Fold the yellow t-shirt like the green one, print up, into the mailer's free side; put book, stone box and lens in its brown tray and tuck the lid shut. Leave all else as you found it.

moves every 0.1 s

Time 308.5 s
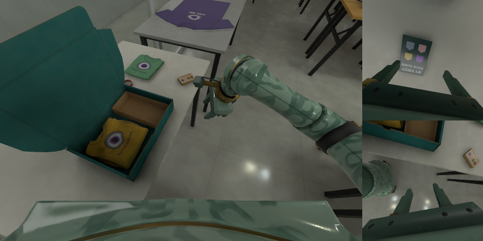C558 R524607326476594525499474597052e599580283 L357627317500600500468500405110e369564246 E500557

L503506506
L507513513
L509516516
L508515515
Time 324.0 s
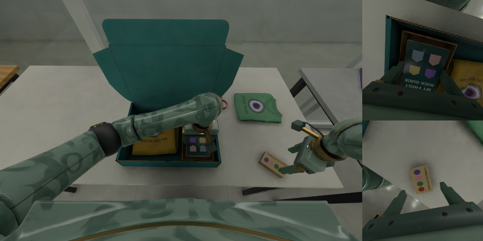C558 R594626284492599507566500575086e640535232 L519631303500600500400500501089e449590287 E500557

L500504498e500504496
L499504499
L499504500
L500505500
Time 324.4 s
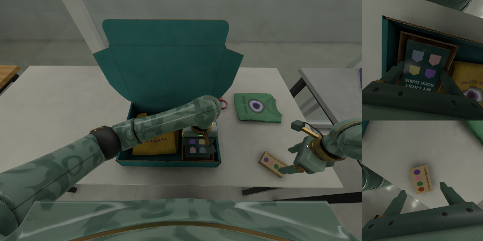C558 R594626284492599507566500575086e640535232 L518633303500600500400500502089e448592286 E500557

L500504500
L500504499
L500505499
L500505500
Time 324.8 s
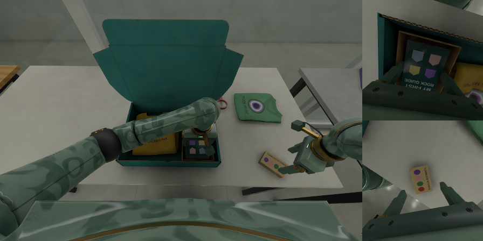C558 R594626284492599507566500575086e640535232 L519635303500600500400500501089e449593285 E500557

L500504500
L500504500
L499504499
L499504499
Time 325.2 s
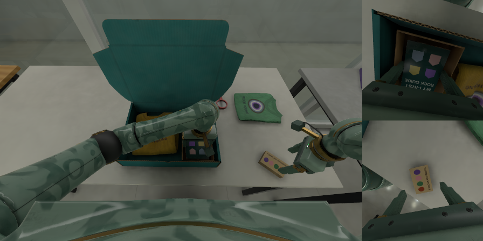C558 R594626284492599507566500575086e640535232 L519637303500600500400500501089e449594284 E500557

L500505500
L500505500
L500499500
hold
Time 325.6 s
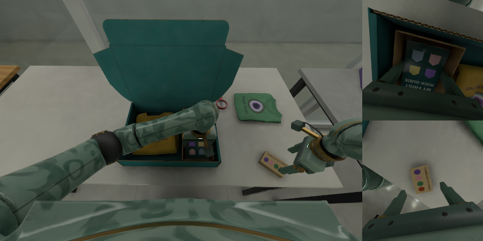C558 R594626284492599507566500575086e640535232 L519638303500600500400500501089e449594284 E500557

hold
hold
hold
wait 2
L500499499500500500510
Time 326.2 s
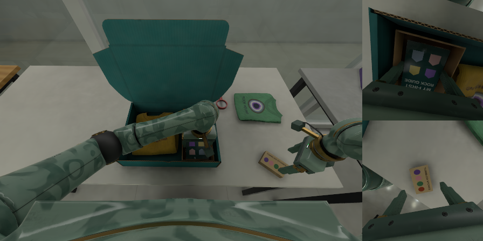C558 R594626284492599507566500575086e640535232 L519638303500600500400500501089e449594283 E500557

L500499499500500500504
L500499500
hold
hold
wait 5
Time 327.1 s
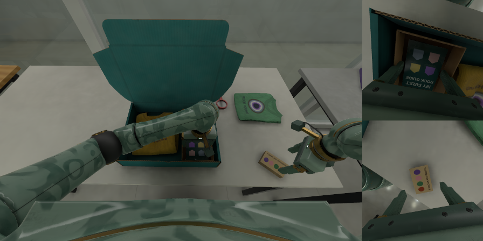C558 R594626284492599507566500575086e640535232 L519638303500600500400500501093e449594284 E500557

L500494500
L500489500
L500487500
L499487500
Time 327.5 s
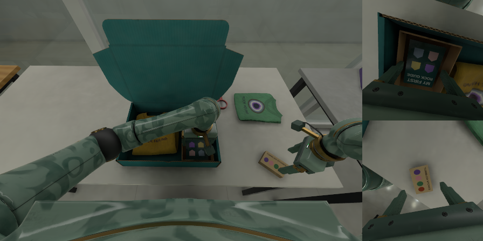C558 R594626284492599507566500575086e640535232 L519634303500600500400500501093e449592285 E500557

L499487500
L500486499
L499480499
L498472500
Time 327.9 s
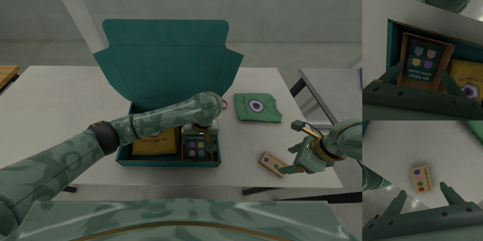C558 R594626284492599507566500575086e640535232 L518627303500600500400500501093e448588289 E500557

L498469500
L495470500500499500495e496479515
L482476501500493501500e483482513
L470482501499487500495
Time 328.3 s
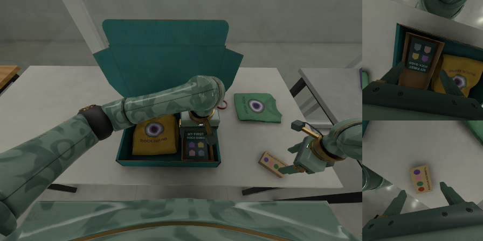C558 R594626284492599507566500575086e640535232 L516616303500600501400500499088e444579296 E500557

L464485501499484500500
L462486501500483500495
L463486501500482500500
L463485501499482501495e464483501
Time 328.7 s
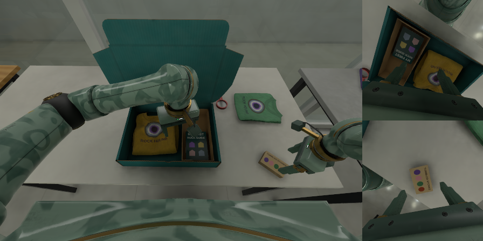C558 R594626284492599507566500575086e640535232 L498609304501600501404501472078e427571299 E500557

L463486501499483501500
L463487502499483500495
L462490500500483500500
L460493499500482501496
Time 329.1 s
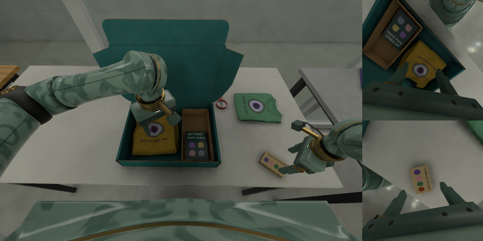C558 R594626283492599507566500575086e640535232 L482603305501600501415501448068e411564296 E500557

L459495499499482501500e463491483
L459495499499482500497e463493479
L460495498500482500500e464491478
L460495498500482501497e466489477
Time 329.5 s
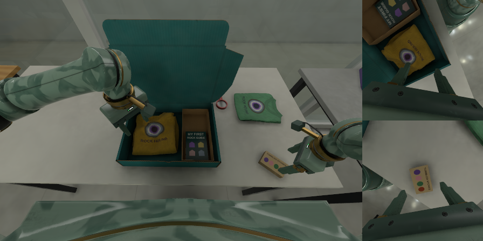C558 R594626284492599507566500575086e640535232 L466601304501600500430500429061e394561288 E500557

L460495499500483501500e467489474
L460495499500483500497e469489471
L459495498500482500500e471489469
L459495498499482501500
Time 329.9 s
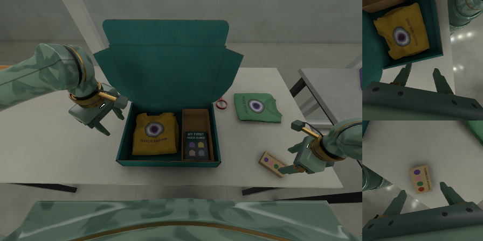C558 R594626284492599507566500575086e640535232 L446599304501600500455501411055e380556275 E500557

L460495499499483501500
L460495499500483500495
L460495498500482500500
L463495498500483501500
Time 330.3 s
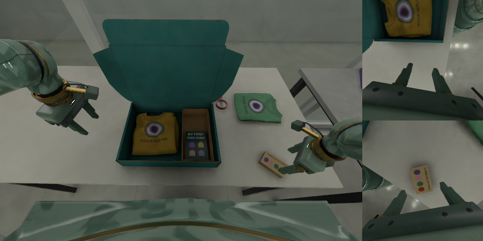C558 R594626284492599507566500575086e640535232 L430597303501600500477500403050e370550260 E500557

L477497499500490501500
hold
hold
hold
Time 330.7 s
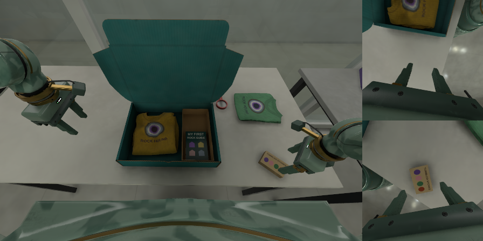C558 R594626284492599507566500575086e640535232 L422596303500600500490500401050e368547255 E500557

R499508500500500500497 L500499500
R498518500500500500496
R497521501
R497520500
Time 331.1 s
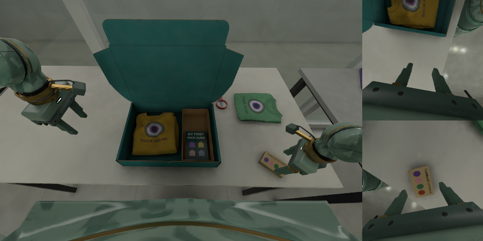C558 R594632284492599507566500575082e640540234 L422596303500600500489500401050e368547255 E500557

R499516500
R500512500
R500511500
R500511499500500500496
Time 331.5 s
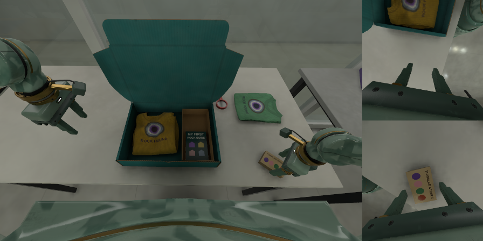C558 R593639284492599507566500575082e640545235 L422596303500600500489500401050e368547256 E500557

R500511499
R500510500
R500505500
hold
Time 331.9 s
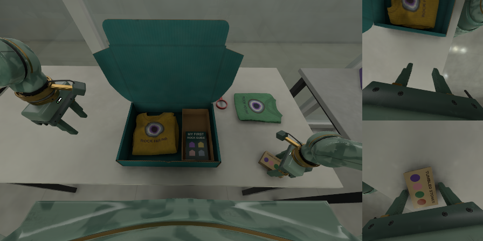C558 R593643284492599507566500575078e639548236 L422596303500600500489500401050e368547256 E500557

hold
hold
R500500500
Re500504496
hold
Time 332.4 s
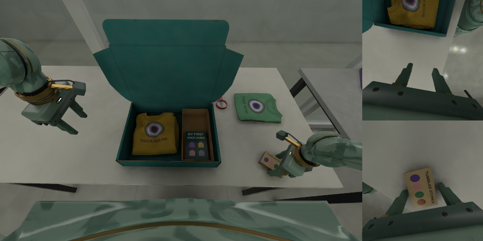C558 R593643284492599507566500575078e639549235 L422596303500600500489500401050e368547255 E500557

R500500499e499507495
Re499509493
Re498510493
Re498511491
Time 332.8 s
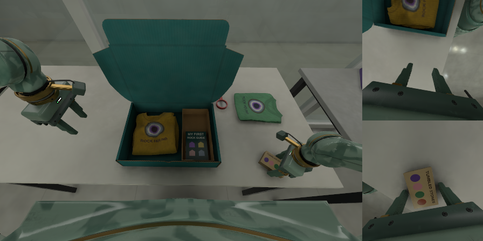C558 R593643284492599507566500575078e639552232 L422596303500600500489500401050e368547255 E500557

Re497516486
R499500500e494523484
Re492527481
Re489531478
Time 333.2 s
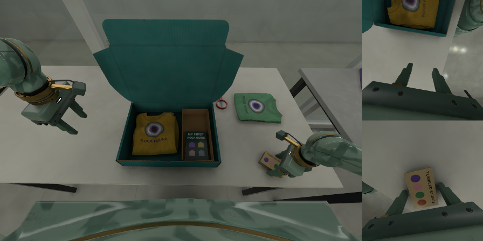C558 R593643284492599507566500575078e636561225 L422596303500600500489500401050e368547256 E500557

Re484536477
Re482534479
hold
hold
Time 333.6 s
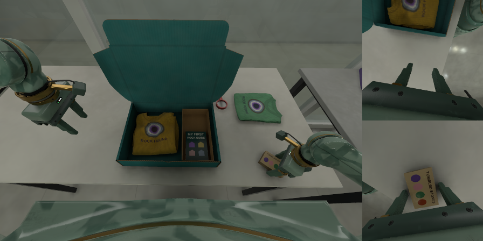C558 R593643284492599507566500575078e631573217 L422596303500600500489500401050e368547256 E500557

hold
hold
hold
R501499500500500500497e499502499
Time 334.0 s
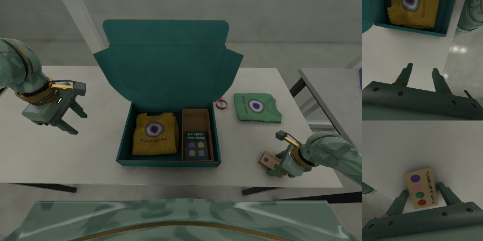C558 R593643284492599507566500575078e631573217 L422596303500600500489500401050e368548256 E500557

hold
R501500499500501500500
R500500499500501500497
hold
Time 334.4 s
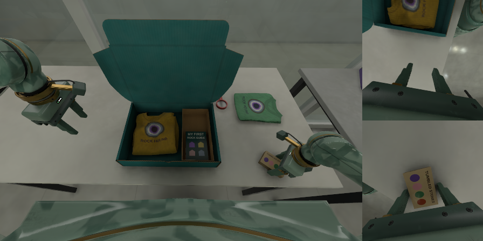C558 R594643284492599507567500574072e630574217 L422596303500600500489500401050e368547256 E500557

R500500500500500500497
hold
R500499500500500500497
hold
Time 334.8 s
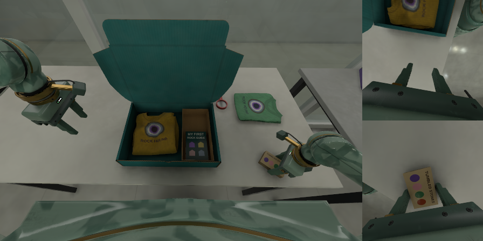C558 R594643284492599507567500574066e630574217 L422596303500600500489500401050e368547256 E500557

R500500500500500500497
hold
R500500500500500500497
hold
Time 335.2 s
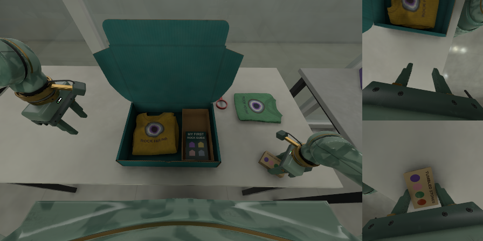C558 R594643284492599507567500574060e630574217 L422596303500600500489500401050e368547256 E500557

R500499500500500500497
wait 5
R498495501
R497490502500499500500
R497487503
